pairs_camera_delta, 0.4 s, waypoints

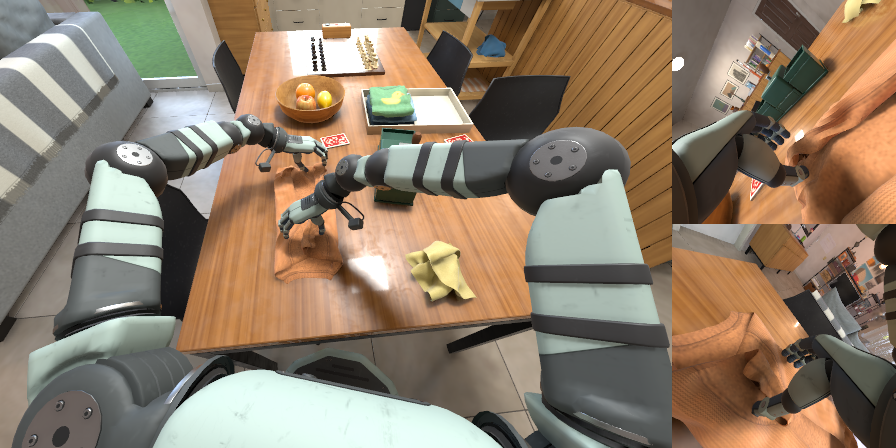R -77 21 581, -10 58 81, -98 7 -17, 71, tips 12 -3 104, 17 81 105, 3 81 105, -11 81 102. L -63 -173 710, 31 45 84, -93 34 16, 44, tips 12 -11 104, 18 -67 105, 3 -68 105, -11 -68 102. Base. Head 10 55. Camera 1277, 0 -57 -82

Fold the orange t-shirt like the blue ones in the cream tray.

R: position x=-69 y=+4 z=-12 rotation rx=-0.2 ry=+0.8 rz=+4.4 grip=+1 thumb thumb_x=+0 thumb_y=-1 thumb_z=+0 index index_x=+0 index_y=+0 index_z=+0 middle middle_x=+0 middle_y=+0 middle_z=+0 ring ring_x=+0 ring_y=-1 ring_z=+0 | L: position x=-23 y=-34 z=-55 rotation rx=-7.2 ry=-17.5 rz=-0.7 grip=+1 thumb thumb_x=+0 thumb_y=+0 thumb_z=+0 index index_x=+0 index_y=-1 index_z=+0 middle middle_x=+0 middle_y=+0 middle_z=+0 ring ring_x=+0 ring_y=-1 ring_z=+0 | base forward=+0 left=+0 turn_left=+0.0
